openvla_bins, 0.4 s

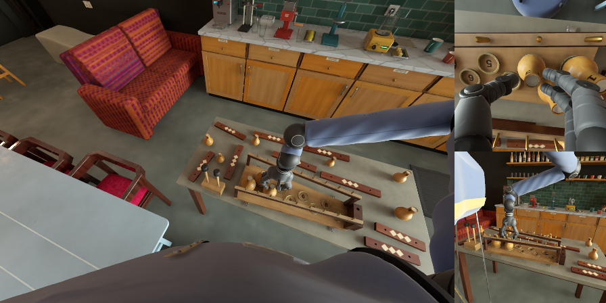R 235 174 868, 0 57 82, -94 -29 20, 41, tips 0 -32 177, 15 32 178, -15 31 179. Base. Camera 933, 0 -57 -82

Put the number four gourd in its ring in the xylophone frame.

144 98 80 128 128 128 70 128 128 128 128 128 128 128 128 128 128 128 128
